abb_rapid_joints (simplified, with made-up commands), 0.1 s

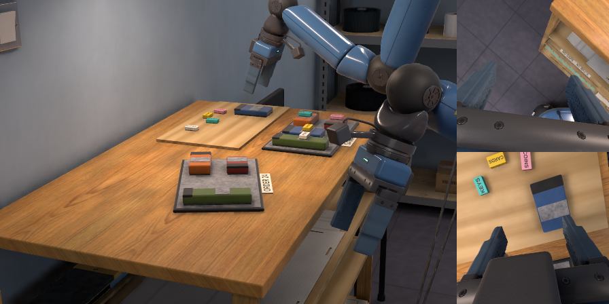R joints 53 11 112 2 -104 -5, 364 -583 100, 22 -24 -94, -73 -68 0, 78. L joints 10 10 108 4 -96 160, 557 287 78, 39 1 -92, -17 -98 -8, 94. Torso joints 711. Base. Camera 1029 1104 512, -31 -90 -31, -94 33 -2
T_ROB_R: MoveAbsJ [53.3,11.1,112.4,2.1,-104.4,-5.2], v10, fine, tool0;
T_ROB_R: g_MoveTo 78.4;
T_ROB_L: MoveAbsJ [10.2,10.0,108.5,3.7,-95.7,159.9], v10, fine, tool0;
T_ROB_L: g_MoveTo 94.0;
Set_torso [711.1];
Set_base [0.0,0.0,0.0];

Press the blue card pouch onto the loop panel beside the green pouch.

T_ROB_R: MoveAbsJ [58.7,11.6,109.4,5.4,-101.8,-14.5], v300, fine, tool0;
T_ROB_L: MoveAbsJ [10.2,10.0,108.4,3.7,-95.6,159.9], v10, fine, tool0;
